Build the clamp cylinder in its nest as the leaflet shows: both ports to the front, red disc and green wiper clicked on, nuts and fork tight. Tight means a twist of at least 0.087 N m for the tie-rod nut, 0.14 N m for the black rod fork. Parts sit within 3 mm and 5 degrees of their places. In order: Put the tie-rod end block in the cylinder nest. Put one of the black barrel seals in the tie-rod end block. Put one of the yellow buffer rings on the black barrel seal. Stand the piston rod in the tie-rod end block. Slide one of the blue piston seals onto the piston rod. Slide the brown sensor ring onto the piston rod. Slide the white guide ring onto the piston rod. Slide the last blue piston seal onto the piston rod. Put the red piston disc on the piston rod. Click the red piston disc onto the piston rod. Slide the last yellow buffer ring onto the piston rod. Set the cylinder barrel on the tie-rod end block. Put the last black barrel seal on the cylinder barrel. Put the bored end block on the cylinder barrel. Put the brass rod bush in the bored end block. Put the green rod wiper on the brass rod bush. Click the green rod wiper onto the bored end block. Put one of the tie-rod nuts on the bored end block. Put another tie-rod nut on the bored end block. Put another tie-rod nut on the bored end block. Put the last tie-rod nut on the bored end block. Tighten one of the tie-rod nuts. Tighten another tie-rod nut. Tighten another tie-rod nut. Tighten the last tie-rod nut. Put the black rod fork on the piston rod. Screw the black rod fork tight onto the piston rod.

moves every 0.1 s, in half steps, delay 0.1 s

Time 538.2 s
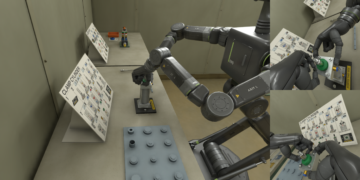C532 R512614459508534406400500491052t515512624i524579625m506579625r490543556l478542551e574571565 L507614447500600500581500441001t517464606i518440607m507457569r491460561l479461555e574595378

L503496499500444500500
hold
L503498499499494502500t500499499
Lt500499499
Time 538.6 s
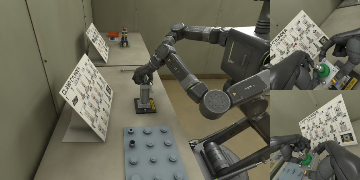C532 R512614459508534406400500491052t515512624i524579625m506579625r490543556l478542551e574571565 L507614448500600500598500480001t518464605i519440606m507457569r491460561l479461555e573595381

hold
Lt500502502i500502502m500500506r499500506l500500504
Li500503502
L502498496498508499500l500500504
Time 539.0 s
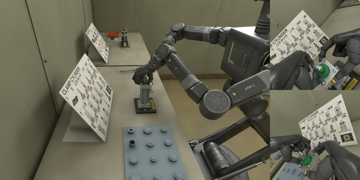C532 R512614459508534406400500491052t515512624i524579625m506579625r490543556l478542551e574571565 L507614448500600500598501480001t517464605i518440606m507457570r490460562l479461556e573595381

L501498498498534499500t500497499i500501499m500499501r500499501
L501498498500564500500t501492497i501505497m500500498r500499498l501500498
L501498498500592500500t501488494i501508495m500500497r500500497
L501498498500606500500t501488495i502509495m500500497r500500497e496476483
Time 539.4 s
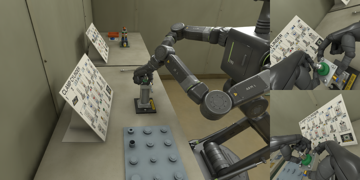C532 R512614459508534406400500491052t515512624i524579625m506579625r490543556l478542551e574571565 L507614448500600499591500459000t518464606i519442607m507457574r490459566l478461559e573594379

L502498501503610499500t501490495m500500497r500500497l501500497
L502498501503602499500t501493497i501507497l501500498e482464521
L502496501502570501500t501498499i500502499m500500501r500500501l501500500
L503496499502524501500t500501500i499500500l500500502
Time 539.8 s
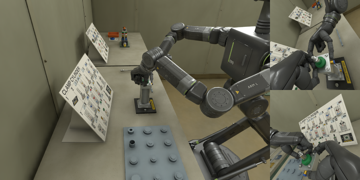C532 R512614459508534406400500491052t515512624i524579625m506579625r490543556l478542551e574571565 L507614448501600500540499408000t517462605i519443607m507457570r490460562l479461556e571589379

L503498497500466500500t500502500i500499500
L504498495500420500500i500499499
L504498495499398502500t500501500e515522474
L503498497501392503500
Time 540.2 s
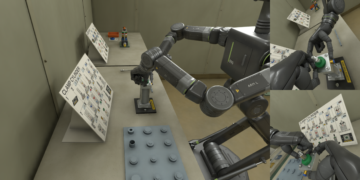C532 R512614459508534406400500491052t515512624i524579625m506579625r490543556l478542551e574571565 L507614448501600499552499415001t517465606i518441607m507457572r490460564l479461557e572589377

L503496499502400501500
L504496500502412501500i499498501m500500503r500500502l500500502
L504498500500438500500t500495499i500502500m500500501r500500501l500500501
L503498497500470500500t501491496i501506498m500500498r500499498l500499499
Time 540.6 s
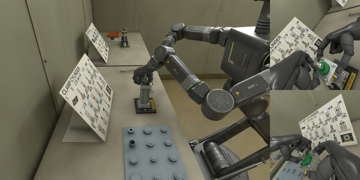C532 R512614459508534406400500491052t515512624i524579625m506579625r490543556l478542551e574571565 L507614448500600500595500468002t517466606i518441606m507457572r490460564l479461558e573592378

L501498498500508500500t502488494i502510495r500500497l501500497
L501498498500544500500m500500497r500500497l501499497
L501498498498574499500m500500497r500500497l501499498
L500498500500594500500t501491496m500500497l500500498e501484477
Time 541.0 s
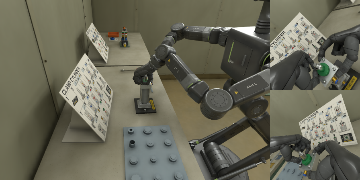C532 R512614459508534406400500491052t515512624i524579625m506579625r490543556l478542551e574571565 L507614448500600500595500468000t518462605i519442606m507457570r490460562l479460556e573592378

L500498500500604500500i502508496m500500497r500500497l500500498
L500498500502608501500m500500497r500499497l500500498
L501496503502598501500t501494497i501506497m500500499r500500499
L502498501502562501500t500499499i499502499m500500501r500500501l500500501
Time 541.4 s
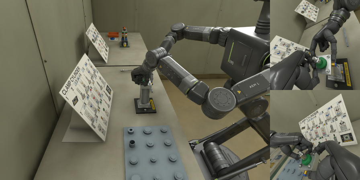C532 R512614459508534406400500492052t515512624i524579625m506579625r490543556l478542551e574571565 L507614448500600499553499415000t518461605i520442606m507457567r490459559l479460554e572589376

L504498500502510501500t500501500i499499500m500500502
L505498498500452500500t500501500i499498500e511522485
L504498495500410500500r500500501e520548489
L504498495500392500500t501500500
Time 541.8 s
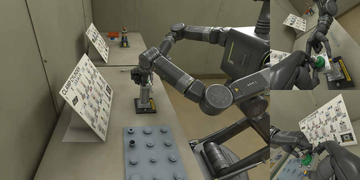C532 R512614459508534406400500491052t515512624i524579625m506579625r490543556l478542551e574571565 L507614448500600500541500409000t517464605i519441607m507457568r490459560l478460554e571589378

L503498497499388502500
L503498497499400502500
L503496499501418503500t500499500m499500506r500500505l501501505
L503496499499448502500t500495498i501504499m499500504r500500503l501501503
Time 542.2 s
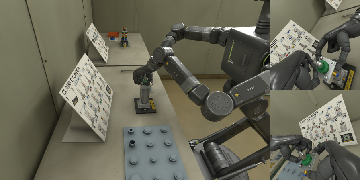C532 R512614459508534406400500491052t515512624i524579625m506579625r490543556l478542551e574571565 L507614447500600500591500459001t518464605i518440607m507457568r490459561l478460555e574595379

L503496499499482502500t501490496i502508497m500499500r500499500l501500500
L501498498500522500500t501489495i501509496m500500497r500500497e499492487
L501498498500556500500m500500497
L501498498498586499500i501508496m500500497r499500497l500500498
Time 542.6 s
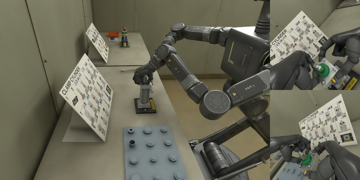C532 R512614459508534406400500492052t515512624i524579625m506579625r490543556l478542551e574571565 L507614448500600501597500474000t518462605i519442606m506456570r490459562l479460556e573595380

L500498500500604500500m500500497l500500498
L500498500500612500500i502509496m500500497r500500497l500500498e491472501
L500498500502610501500t501492496i501508496m500500498r500500498
L502498501502580501500t501496498i501504498m500499500r500500499e483468523
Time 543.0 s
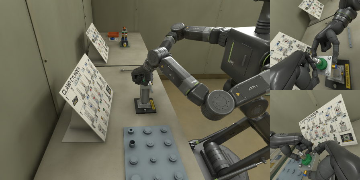C532 R512614459508534406400500492052t515512624i524579625m506579625r490543556l478542551e574571565 L507614448501600499560499420000t517461605i519442607m506456566r490459559l479460554e573591377

L502498501502538501500t500501500i499500500m500500502r500500501l500500501
L503498499499482502500t500501500i500499500m500500502
L503498497500432500500t500501500i500498500e515524474
L504498495500402500500
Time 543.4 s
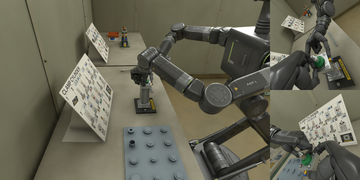C532 R512614459508534406400500491052t515512624i524579625m506579625r490543556l478542551e574571565 L507614448500600500534500406000t517464605i518442607m506456567r490460559l478460554e571587379

L506498496502394501500
L505498498501398503500
L503498497499408502500
L503496499499428502500t501498500i500502500m500500506r500500506l501501505
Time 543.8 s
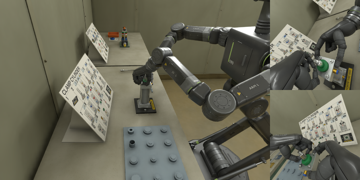C532 R512614459508534406400500491052t515512624i524579625m506579625r490543556l478542551e574571565 L507614447500600501587500450001t517464605i518440607m506456567r490459560l478460554e573591376

L503496499500460500500t501493498i501506498m500500504r500500504l501500503
L503498499500496500500t501489495i501509496m500499500r500499500l500499500
L502498496498534499500i501509495m500500497r500500497l501500497
L501498498498564499500t501490495m500500497r500500497l501500498
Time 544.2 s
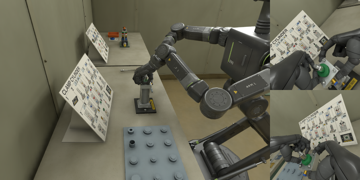C532 R512614459508534406400500491052t515512624i524579625m506579625r490543556l478542551e574571565 L507614448500600501598500478000t518462605i519442607m506456571r490459563l479460557e572592379

L501500498498588499500i502509495m500500497r500500497l501499498
L500500500500602500500m500500497l500500498e497480486
L500500500502608501500m500500497r500499497l500500498
L500498500502606501500t500492496i501507496m500500498l500500498
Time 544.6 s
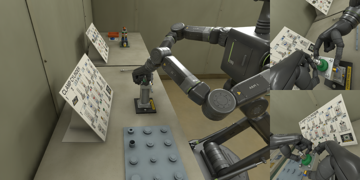C532 R512614459508534406400500492052t515512624i524579625m506579625r490543556l478542551e574571565 L507614448500600499572499430000t518462605i519442607m506456567r490459559l479460554e573590375

L502498501502572501500t500497499i500503499m500500501r499500500l500499500
Lt500501500i500499500r500501502l500500501
L504500500500470500500
L505500498498422499500t500502500i500498500e520546489
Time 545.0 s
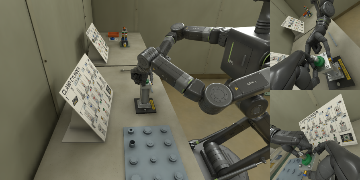C532 R512614459508534406400500491052t515512624i524579625m506579625r490543556l478542551e574571565 L507614448500600500529500404000t518462606i518442607m506456566r490459559l479459553e570587379

L504500495499394502500e521556496
L503498497499386502500
L502496496499394502500i499499500
L503496497501410503500i499499501m500500506r500500505l500501505e492500523
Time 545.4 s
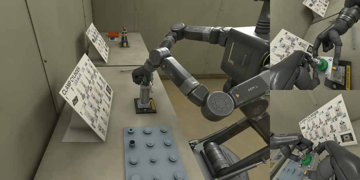C532 R512614459508534406400500491052t515512624i524579625m506579625r490543556l478542551e574571565 L507614448501600500580499440002t518465606i519440607m506456567r491460560l479460554e574595378

L503496499501440503500t500495498i500503499
L502496496499472502500t501491496i501508497m500500502r499499502l500500502
L501496498498512499500t501488494i502510495m500500497r500500497l501499497
L501496498498546499500t501490495m500500497r500500497l501499497
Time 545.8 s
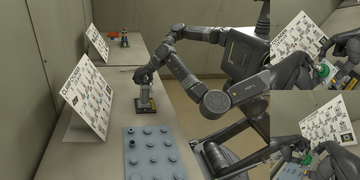C532 R512614459508534406400500491052t515512624i524579625m506579625r490543556l478542551e574571565 L507614448500600500598500480000t518463605i518442606m506456572r490460564l478461558e573595381

L501498498500578500500m500500497r500500497l501499498
L501498498500600500500m500500497r500500497l500499498
L500498500500610500500i502509496e492472492
L499498502502610501500m500500497r500499497l500500498
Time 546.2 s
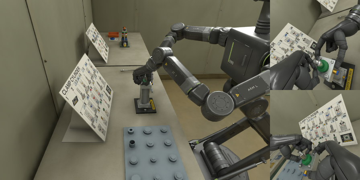C532 R512614459508534406400500492052t515512624i524579625m506579625r490543556l478542551e574571565 L507614447500600499578499438000t518462605i519442606m507456567r490459560l479460555e573593377

L502498501502590501500t501495498i501505498m500500499r500500499
L504498502502552501500t500499500i499500500m500500501r500500501l500500501
L504498500500500500500t500501500i499499500m500500502
L505498498500444500500t500501500i499498500
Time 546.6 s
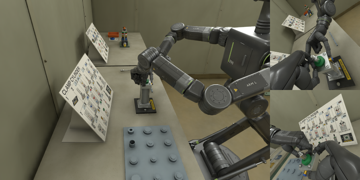C532 R512614459508534406400500491052t515512624i524579625m506579625r490543556l478542551e574571565 L507614448500600500529500404000t518462605i519442607m507456565r490459558l479459553e571588381

L504500495500406500500e518528473
L504498495500390500500
L503498497502392501500t500500499
L503498497499404502500
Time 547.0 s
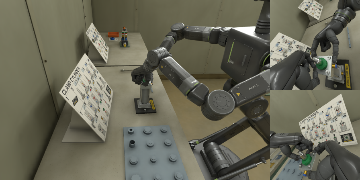C532 R512614459508534406400500491052t515512624i524579625m506579625r490543556l478542551e574571565 L507614448501600500573499432001t518464606i518440607m507456567r490459559l478459554e573592377

L503498499499422502500
L503496499499454502500
Lt501499500
hold
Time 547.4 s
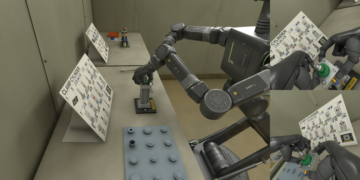C532 R512614459508534406400500491052t515512624i524579625m506579625r490543556l478542551e574571565 L507614448500600501598500479001t517464605i518440607m507456567r490459559l478459554e573594380

hold
Lt500501501i500499501m500500503r500500503l501501502
Li500502501m500500507r500500507l501502506
L503498499500502500500t500498500i501502500r500500505l500501505
L503498499500526500500t500494497i501506497m500500501r499500501l500500501
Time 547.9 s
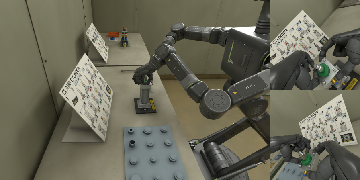C532 R512614459508534406400500491052t515512624i524579625m506579625r490543556l478542551e574571565 L507614447500600500598500480002t518465606i518439608m507456570r491460562l479460556e573594381

L501498498500556500500t501490495i502509495m500500497r500500497l500500497
L499498497500586500500t501490495l501500497
L501498498500604500500i501509496m500500497r500500497l501499498e497478481
L500498500500610500500t501490495m500500497r500500497l501499498
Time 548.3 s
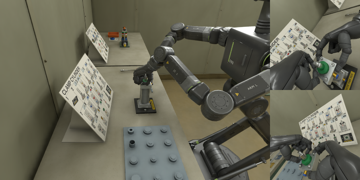C532 R512614459508534406400500491052t515512624i524579625m506579625r490543556l478542551e574571565 L507614448500600500586500449000t518462605i519442607m507456570r490460562l479461556e573593377

L500498500502608501500t501491496i501508496l500500498
L502498501502580501500t500496498i501504498m500500499r500500499l500501500
L503498499502538501500t500501500i501500500m500500502r500500502l500501501
L503498497500482500500i501499500r500500502
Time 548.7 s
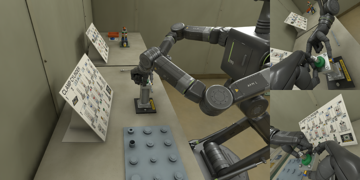C532 R512614459508534406400500491052t515512624i524579625m506579625r490543556l478542551e574571565 L507614448500600500533500406000t518462605i518442607m507456567r490460560l479460554e571588380

L503498497500430500500t500502500i500498500
L504498495500398500500e515526474
L504498495502390501500
L503498497502396501500
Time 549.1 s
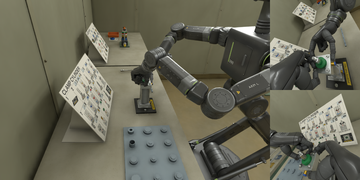C532 R512614459508534406400500491052t515512624i524579625m506579625r490543556l478542551e574571565 L507614448500600499564499423001t518465605i519440607m507456569r491460562l479461556e573591376

L503498499502408501500
L504496500502432501500t499499500m500500505r500500504l500500504
L504496500500464500500t500494498i500505498m500500503r499500502l500500502
L503498499498500499500t501490496i501508496m500500499r499499499l500499499
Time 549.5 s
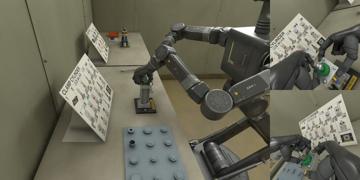C532 R512614459508534406400500491052t515512624i524579625m506579625r490543556l478542551e574571565 L507614447500600501597501475002t518465606i519440607m507456570r491460562l479461556e573593379

L501498498498536499500t501489495i501509495r500500497
Rt504537490i497480496m500482495 L501498498500568500500r500500497
L501498498500592500500m500500497r500500497l501499498e504486476
L500498500500604500500i502509496m500500497l501499498e497474486
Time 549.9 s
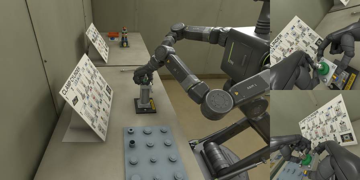C532 R512614459508534406400500491052t515512624i523579625m506579625r490543556l478542551e574571565 L507614448500600500591500458000t518462605i518442606m507456570r490460561l478460556e573593377

L500498500500606500500m500500497r500499497l500499498
L500498500502602501500t501493496i501507497
L502498501502570501500t500497499i500502499m500500501r500500501l500500501
L503498499502524501500t500501500i499499500m500500502
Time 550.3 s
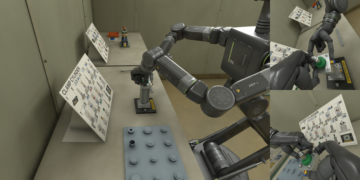C532 R512614459508534406400500491052t515512624i522579625m506579625r490543556l478542551e574571565 L507614448500600499541499409000t518462606i519442607m507456566r490459558l478459553e571588378

L503498497500466500500t500501500i500498500
L503498497500420500500t500501500e515524474
L504498495500398500500
L505498498502392501500
